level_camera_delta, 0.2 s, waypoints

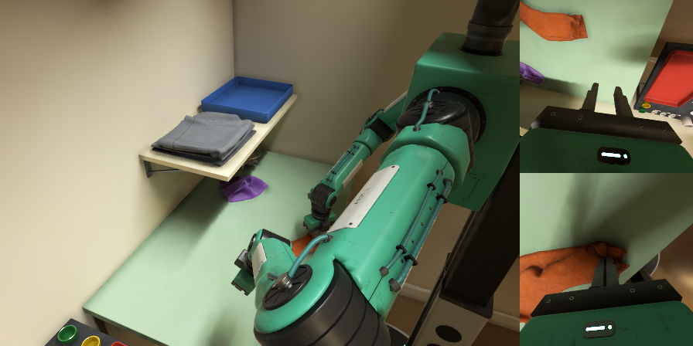R 233 937 928, 0 100 0, 90 1 43, 3. L -27 703 552, -27 90 35, -52 17 -84, 30. Base. Camera 953, 1 56 83, 100 -2 0

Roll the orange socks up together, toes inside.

R501501501500500500502 L500500500 B500500500
